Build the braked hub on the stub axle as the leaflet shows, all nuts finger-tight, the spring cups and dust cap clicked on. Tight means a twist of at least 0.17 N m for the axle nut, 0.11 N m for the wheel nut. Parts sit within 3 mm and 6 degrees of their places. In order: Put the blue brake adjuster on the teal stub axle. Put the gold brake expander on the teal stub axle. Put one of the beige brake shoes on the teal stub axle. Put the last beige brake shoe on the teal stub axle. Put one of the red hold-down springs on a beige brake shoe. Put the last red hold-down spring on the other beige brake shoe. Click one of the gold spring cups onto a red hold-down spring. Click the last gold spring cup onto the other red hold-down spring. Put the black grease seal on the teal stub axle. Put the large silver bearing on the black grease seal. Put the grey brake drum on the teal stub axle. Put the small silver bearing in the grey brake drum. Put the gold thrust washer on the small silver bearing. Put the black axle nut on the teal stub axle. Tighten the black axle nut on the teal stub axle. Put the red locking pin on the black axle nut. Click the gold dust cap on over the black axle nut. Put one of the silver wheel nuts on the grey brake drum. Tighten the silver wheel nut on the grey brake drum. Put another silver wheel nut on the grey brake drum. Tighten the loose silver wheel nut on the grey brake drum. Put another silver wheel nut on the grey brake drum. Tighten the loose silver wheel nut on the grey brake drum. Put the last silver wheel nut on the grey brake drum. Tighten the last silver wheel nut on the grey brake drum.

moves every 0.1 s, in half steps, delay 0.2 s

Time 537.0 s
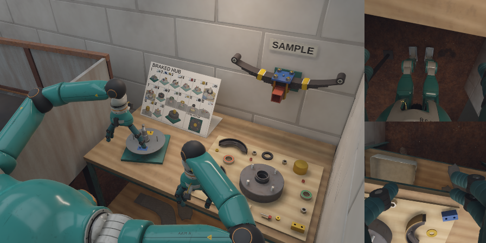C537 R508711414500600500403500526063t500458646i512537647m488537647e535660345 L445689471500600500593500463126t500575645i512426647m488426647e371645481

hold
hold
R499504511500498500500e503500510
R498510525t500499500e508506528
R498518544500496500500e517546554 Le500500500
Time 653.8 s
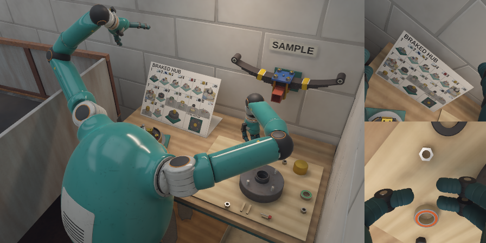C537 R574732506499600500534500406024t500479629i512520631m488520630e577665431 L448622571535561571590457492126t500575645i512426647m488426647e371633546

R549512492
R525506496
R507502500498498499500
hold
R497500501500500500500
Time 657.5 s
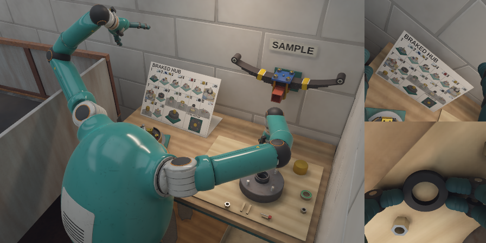C537 R593748504500600500536500407044t500468630i512529630m488530630e576674432 L448622571535561571590457492126t500575645i512426647m488426647e371633546

R500482500
R500490500
hold
hold
hold
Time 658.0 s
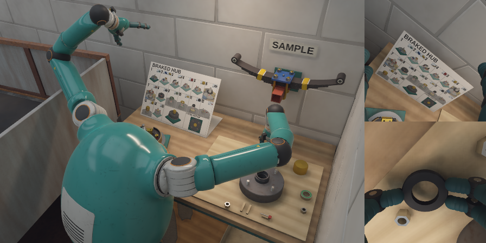C537 R594744504500600500536500407044t500468630i512529631m488530631e577672432 L448622571535561571590457492126t500575645i512426647m488426647e371633546

R496484500
R487466502
R462454506
R434456510501498498500
R414464512
R401472514500498500500e496476511
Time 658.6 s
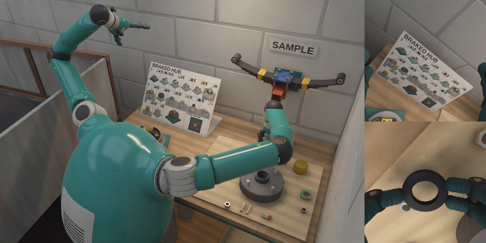C537 R590738505500600500536500407044t500468630i512529631m488530631e577669431 L448622571535561571590457492126t500575645i512426647m488426647e371633546

R400478513500498500500
R397478514500496500500
R397478514
R399478515500498500500
R399478515500498500500
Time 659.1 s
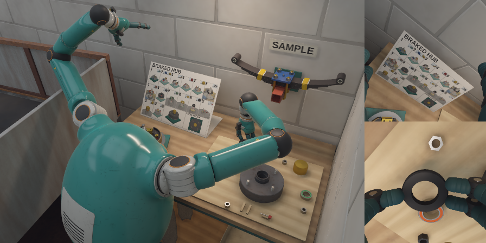C537 R564730508501600501538500408044t500468630i512529631m488530631e576663434 L448622571535561571590457492126t500575645i512426647m488426647e371633546

R399478515500498500500
R399478515500496500500
R397478514e469480553
R397478514500498500500
R399478515500498500500
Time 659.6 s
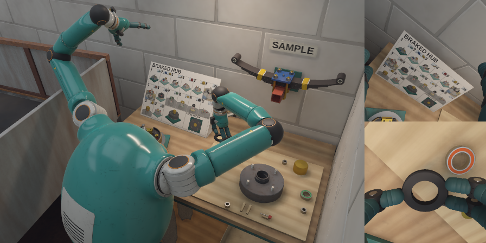C537 R536724512502600501540500409044t500468630i512529631m488530631e570660446 L448622571535561571590457492126t500575645i512426647m488426647e371633546

R399478515500498500500
R399478515500496500500
R399478515
R400478513500498500500
R398478512500498500500
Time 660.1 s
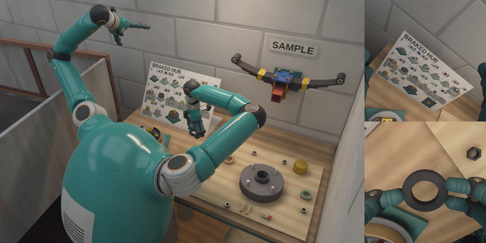C537 R508718516503600501543500410044t500468630i512529631m488530631e559655462 L448622571535561571590457492126t500575645i512426647m488426647e371633546

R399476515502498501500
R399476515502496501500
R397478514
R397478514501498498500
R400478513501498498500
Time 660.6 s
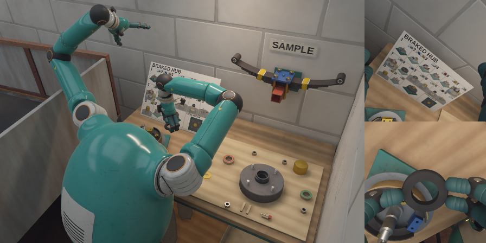C537 R480711520503600502545500411044t500468630i512529631m488530631e540651476 L448622571535561571590457492126t500575645i512426647m488426647e371633546

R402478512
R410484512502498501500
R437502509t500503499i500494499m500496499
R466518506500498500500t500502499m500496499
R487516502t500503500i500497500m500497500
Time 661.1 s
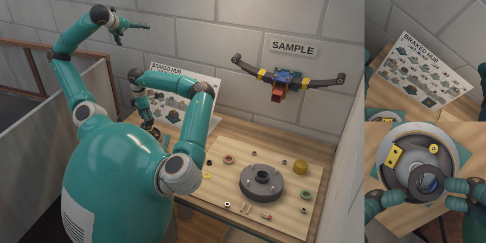C537 R453706524504600502546500411041t500470630i512527630m488529630e516647485 L448622571535561571590457492126t500575645i512426647m488426647e371633546

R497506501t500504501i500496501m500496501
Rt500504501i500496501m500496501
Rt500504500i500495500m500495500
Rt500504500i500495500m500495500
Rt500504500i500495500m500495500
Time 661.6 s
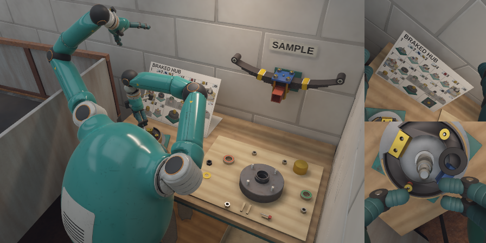C537 R449708524504600502547500412031t500474630i512521631m488524631e511649486 L448622571535561571590457492126t500575645i512426647m488426647e371633546

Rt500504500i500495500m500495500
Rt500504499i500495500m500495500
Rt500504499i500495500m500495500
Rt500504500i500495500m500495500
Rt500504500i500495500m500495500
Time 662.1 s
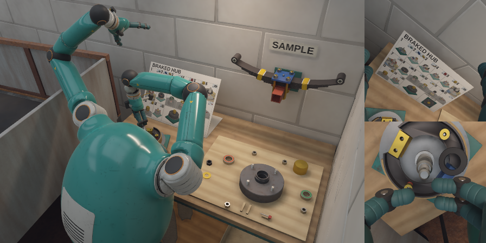C537 R449708524504600502547500412018t500480630i512514631m488517631e512649486 L448622571535561571590457492126t500575645i512426647m488426647e371633546

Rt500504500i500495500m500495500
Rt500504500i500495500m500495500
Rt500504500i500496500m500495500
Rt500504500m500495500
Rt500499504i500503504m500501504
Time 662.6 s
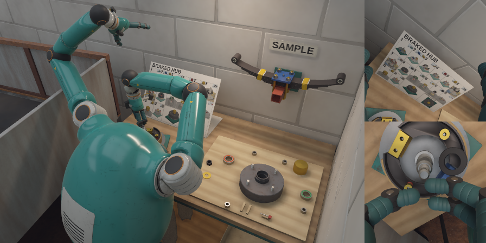C537 R449708524504600502547500412005t500486630i512507631m488510631e512649486 L448622571535561571590457492126t500575645i512426647m488426647e371633546

Rt500483514i500521515m500519515
Rt500459518i500544519m500544519
Rt500447512i500553513m500553513
Rt500455502i500547502m500547502
Ri500530496m500529496
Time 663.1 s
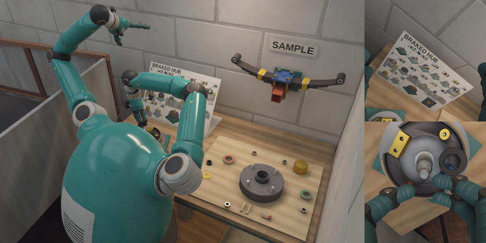C537 R449708524504600502547500412036t500472644i512524646m488525646e512649486 L448622571535561571590457492126t500575645i512426647m488426647e371633546

Rt500488497i500516496m500515496
hold
Rt500499500
Rt500501500i500499500m500499500
R503498499497506501500t500512500i500490500m500490500
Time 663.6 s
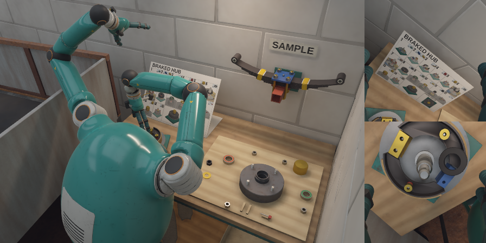C537 R449708524504600502547500412126t500426646i512573647m488573647e512649486 L448622571535561571590457492126t500575645i512426647m488426647e371633546

R506494497491516499500i500488500m500488500
R509492496487524499500t500510499i500490499m500489499
R509490496482528499500t500507499i500490499m500490499
R510492494480528498500t500506500i500489500m500489500
R512492495481528496500t500505500i500488500m500488500
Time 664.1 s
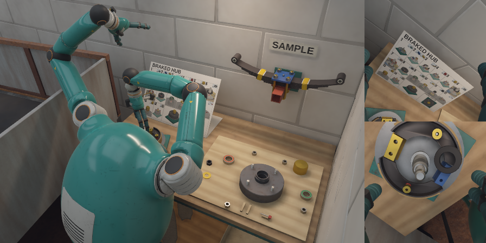C537 R450707524504600496538495407107t500437646i512562647m488561647e511649486 L448622571535561571590457492126t500575645i512426647m488426647e371633546

R512494495482530494500t500506500i500488500m500487500
R512496495482530494500t500507500i500488500m500488500
R512500495483528493500t500508500i500489500m500495500
R513502494482528492500t500508500i500495500m500495500
R513504494482528492500t500509500i500496500m500496500
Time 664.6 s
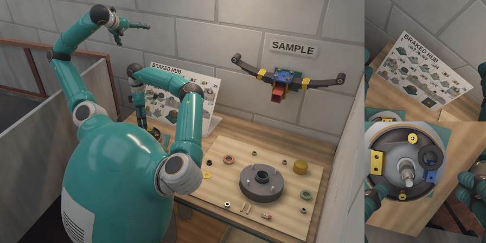C537 R453706522504597477510477403081t500447646i512545647m488544646e508650487 L448622571535561571590457492126t500575645i512426647m488426647e371633546

R513508494483528490500t500509500m500496500e485504503
R511520493483524490500t500502500i500495500m500496500e484498500
R510530492487520490500t500501500i500499500m500499500
R506542490492512493500t500505500i500497500m500496500
R503546490t500516497i500490498m500489498
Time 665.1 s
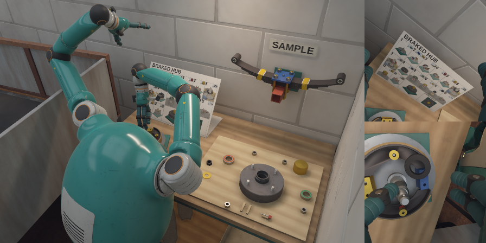C537 R457708520504592460483462409062t500458646i512538647m488538647e504651487 L448621571535561571590457492126t500575645i512426647m488426647e371633546

R502546492t500503500i500501500m500501500
R501538494m500503500
R500524496m500506501
R499510497
hold
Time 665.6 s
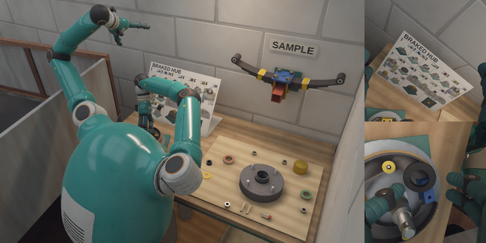C537 R458719517505590457477459412053t500464645i512535646m488535646e506656488 L448622571535561571590457492126t500575645i512426647m488426647e371633546

R500500500
hold
R501508498
R502518497
R502524497
R500524496
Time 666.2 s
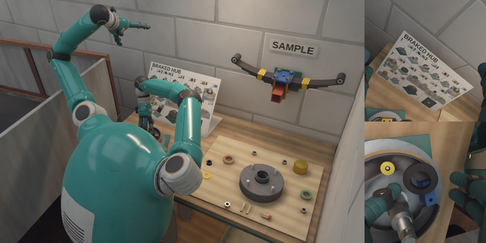C537 R458721517505590457478459412058t500462646i512537647m488537647e507657488 L448622571535561571590457492126t500575645i512426647m488426647e371633546

R500522496
R500520496
R501514498
hold
R500500500
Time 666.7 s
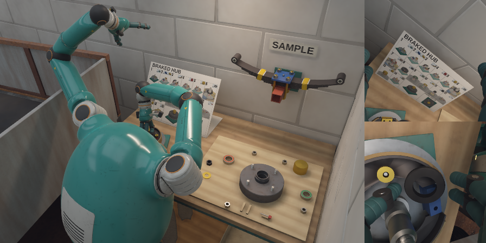C537 R458727516505590457478459411058t500462646i512537647m488537647e508660489 L448622571535561571590457492126t500575645i512426647m488426647e371633546

hold
Rt500502500i500498500m500498500
Rt500505500i500495500m500495500
R499500497t500505500
Rt500505500i500495500m500495500
Rt500505500i500495500m500495500
Rt500505500i500495500m500495500
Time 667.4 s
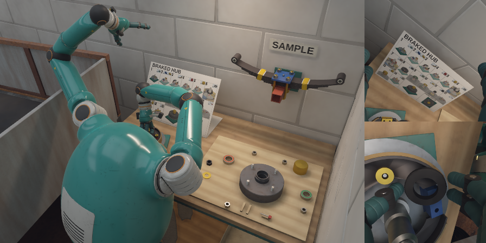C537 R458728515505590457478459411051t500466646i512534647m488534647e508661489 L448622571535561571590457492126t500575645i512426647m488426647e371633546

Rt500500499i500495500m500499500
Rt500503499i500499499m500498499
Rt500507498i500497499m500496499
R500498500t500510498i500495499m500494499
R499492502
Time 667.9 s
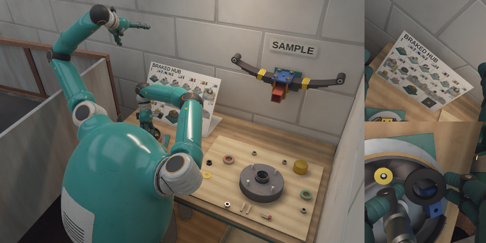C537 R458728515505590457478459411046t500467645i512530647m488531647e508661489 L448622571535561571590457492126t500575645i512426647m488426647e371633546

R500482504
R500474504i500494499m500493499
R500470504502498504500
R501468503508488507500
R500464500513478510500
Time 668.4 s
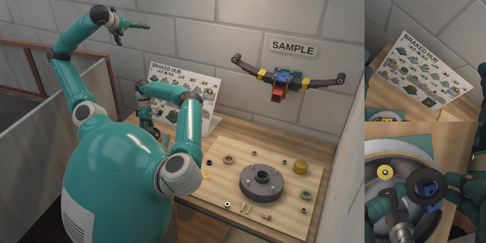C537 R458723516504590457478459411044t500469645i512530647m488531647e508659489 L448622571535561571590457492126t500575645i512426647m488426647e371633546

R500462500515474511500
R501460498517472510500
R502462497517472510500
R499462497516472509500
R501462498516472509500
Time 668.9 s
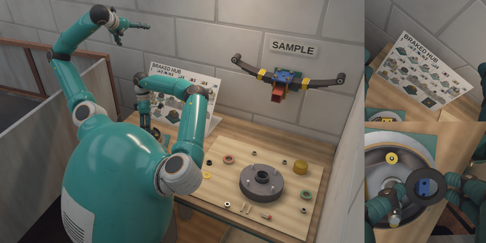C537 R458713516504596471501471404044t500469645i512530647m488531647e513652486 L448622571535561571590457492126t500575645i512426647m488426647e371633546

R500464500517470507500
R493470505517470507500
R484476511517472507500
R476488521515474506500
R469500528513478505500
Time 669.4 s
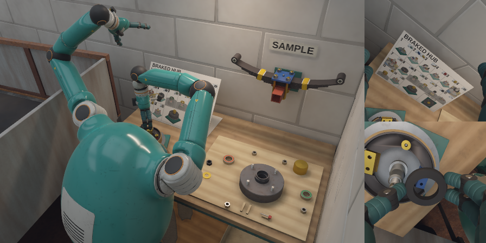C537 R457704517502599487529487405044t500469645i512530647m488531647e518645483 L448622571535561571590457492126t500575645i512426647m488426647e371633546

R468506527510482506500
R471506525509486505500
R481506517505490503500
hold
R499500502502500501500
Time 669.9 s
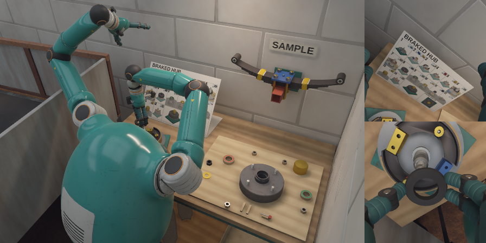C537 R449704524499600497546498411044t500469645i512530647m488531647e513645485 L448622571535561571590457492126t500575645i512426647m488426647e371633546

R500500500
hold
R507508504
R516520509
R517534510
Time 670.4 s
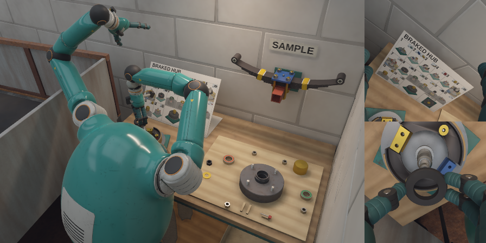C537 R449705525498600498547499412044t500469645i512530647m488531647e513646485 L448622571535561571590457492126t500575645i512426647m488426647e371633546

R512548507
R505560503
R502566501
R500556500
R500540500
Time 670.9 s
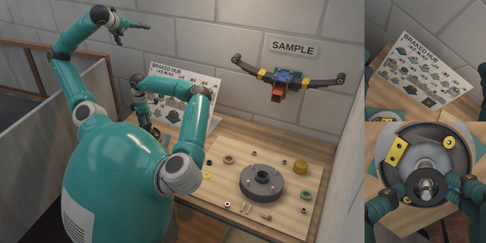C537 R452717526498600498547499412044t500469645i512530647m488531647e515651486 L448622571535561571590457492126t500575645i512426647m488426647e371633546

R500530500
R502526501
R500526500
R500524500
R500516500
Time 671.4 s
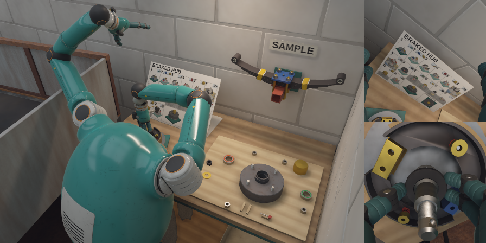C537 R452727526498600498547499412044t500469645i512530647m488531647e515657487 L448622571535561571590457492126t500575645i512426647m488426647e371633546

hold
R500502500
hold
Rt500507499m500494499
Rt500503500i500498500m500497500
Rt500499500i500501500m500501500
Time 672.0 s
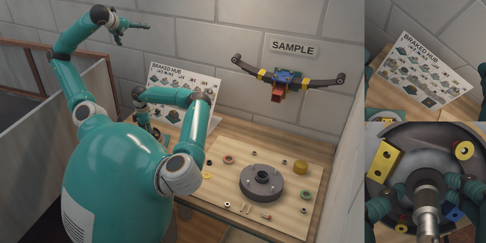C537 R452730526498600498547499412044t500469645i512530647m488531647e515659487 L448622571535561571590457492126t500575645i512426647m488426647e371633546

Rt500498500i500502500m500502500
Rt500497500i500503500m500503500
Rt500497500i500503500m500503500
hold
Ri500502500
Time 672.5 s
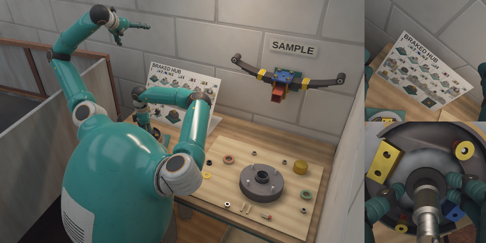C537 R452730526498600498547499412049t500466646i512532647m488533647e515659487 L448622571535561571590457492126t500575645i512426647m488426647e371633546

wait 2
R500484500
R500462500
R500436500
R504418498
R523414493
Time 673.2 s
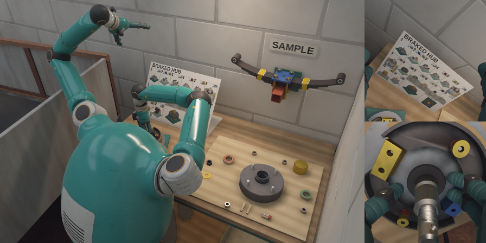C537 R452726526498600498547499412053t500465646i512534647m488535647e516657487 L448622571535561571590457492126t500575645i512426647m488426647e371633546

R547428483500498500500
R573466478
R590504474
R600524473498498499500
R598526472
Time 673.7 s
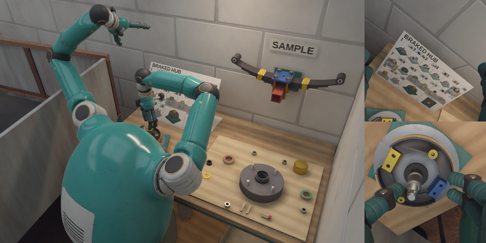C537 R461708523498600499548500412053t500465646i512534647m488535647e525647482 L448622571535561571590457492126t500575645i512426647m488426647e371633546

R599528470
R599528470501498498500
R599528470
R598528472e568510440
R598528472
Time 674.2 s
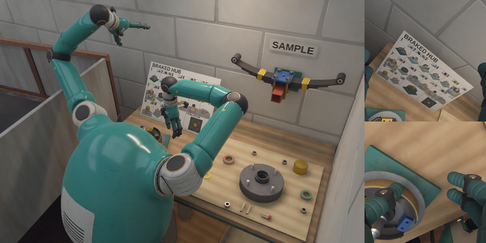C537 R488715515498600499549500413053t500465646i512534647m488535647e548652470 L448622571535561571590457492126t500575645i512426647m488426647e371633546

R596528471499498497500
R597528469
R598526472501498498500
R598528472
R598528472
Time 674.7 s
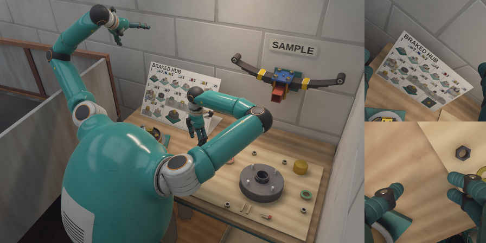C537 R515723507499600499550500413053t500465646i512534647m488535647e566656452 L448622571535561571590457492126t500575645i512426647m488426647e371633546

R594526470
R588524473500498500500
R568520479e515504458
R547512488
R522506494
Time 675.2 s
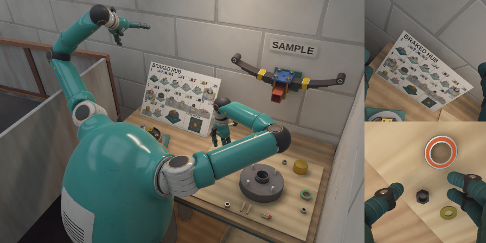C537 R540730499499600500551501414053t500465646i512534647m488535647e575660433 L448622571535561571590457492126t500575645i512426647m488426647e371633546

hold
R500500500
hold
R500500500t500496500i500504500m500504500
R502508501t500494500i500506500m500505500
R503518502t500495500i500505500
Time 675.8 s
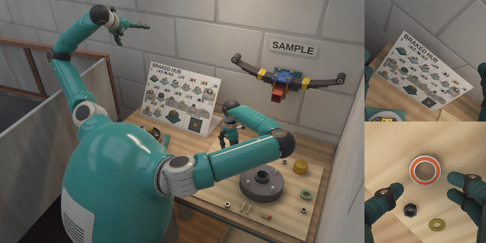C537 R547732498499600500551500414053t500464646i512535647m488535647e577660430 L448622571535561571590457492126t500575645i512426647m488426647e371633546

R505522503
R505524503
R505526503
R502528501
R502530501
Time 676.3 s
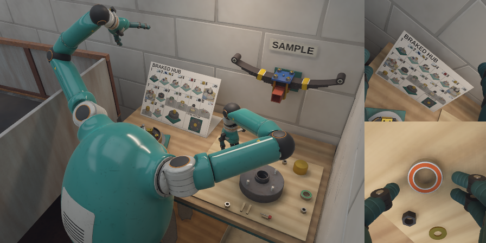C537 R548737498499600500551500414063t500459646i512540647m488539647e577663430 L448622571535561571590457492126t500575645i512426647m488426647e371633546

R502526501501500498500
R500516500
hold
hold
hold
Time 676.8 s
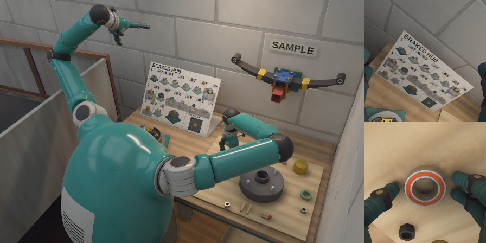C537 R548743498500600500551500414063t500459646i512540647m488540647e577666431 L448622571535561571590457492126t500575645i512426647m488426647e371633546

Rt500505500i500495500m500495500
hold
Rt500505500i500495500m500495500
Rt500505500i500495500m500495500
Rt500505500i500495500m500495500
Rt500505500i500495500m500495500
Rt500501500i500495500m500495500
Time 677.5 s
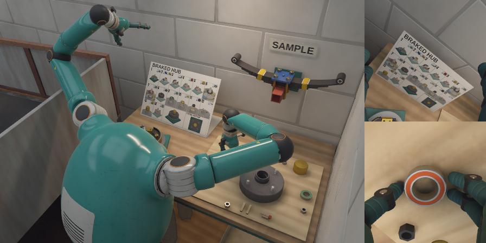C537 R548743498500600500551500414053t500465646i512534647m488534647e577666431 L448622571535561571590457492126t500575645i512426647m488426647e371633546

Rt500499500i500499500m500494500
Rt500503499i500498499m500498499
Rt500508499i500496499m500497499
Rt500511498i500494499m500496499
Ri500493499m500494499
Rt500510498i500492499m500493499
R500492500
R498478499
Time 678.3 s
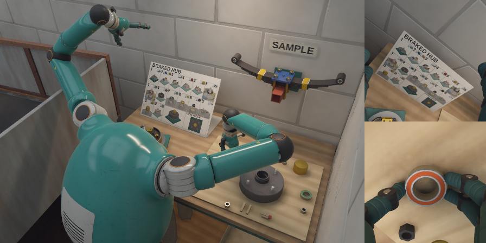C537 R548743498500600500551500414045t500469646i512531647m488530647e577666431 L448622571535561571590457492126t500575645i512426647m488426647e371633546

R481468505
R452466514
R428464520
R415462522e475478555
R407460524e468474562
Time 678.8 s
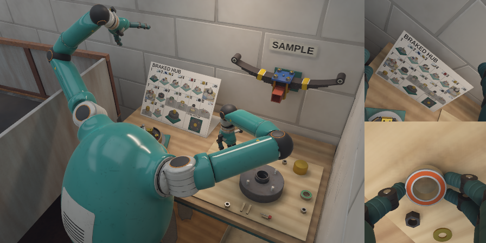C537 R543737500500600501551501414044t500469646i512530647m488530647e576664433 L448622571535561571590457492126t500575645i512426647m488426647e371633546

R407460524
R407462524
R407458524
R407460524
R407460524
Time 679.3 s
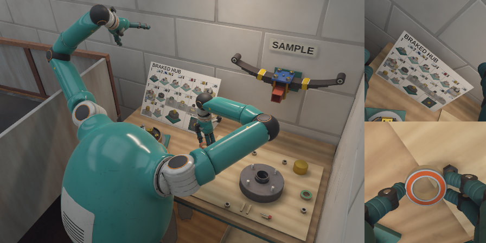C537 R519727506500600500551500414044t500469646i512530647m488530647e568658450 L448622571535561571590457492126t500575645i512426647m488426647e371633546

R410460524
R407458524
R407460524
R407460524
R407460524
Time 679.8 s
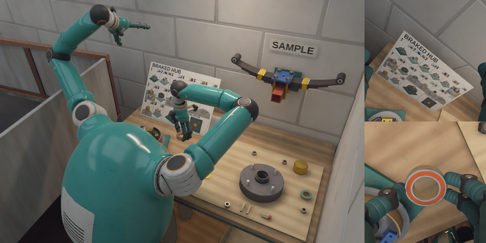C537 R494716513500600500551500414044t500469646i512530647m488530647e553652466 L448622571535561571590457492126t500575645i512426647m488426647e371633546

R407460524e419466539
R408460523e417470535
R408460523
R410466524
R412476523502498501500
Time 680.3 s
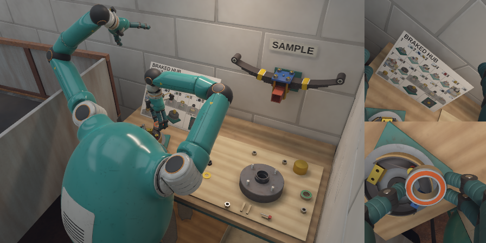C537 R468705520500600500551500414044t500469646i512530647m488529647e531645479 L448622571535561571590457492126t500575645i512426647m488426647e371633546

R432498518
R464520509
R489526503
R499514502
hold
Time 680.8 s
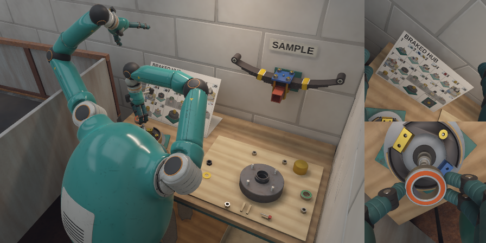C537 R449702525500600500552500415044t500469646i512530647m488529647e512644484 L448622571535561571590457492126t500575645i512426647m488426647e371633546

R500500500
hold
R506504501
R515512506
R516528509
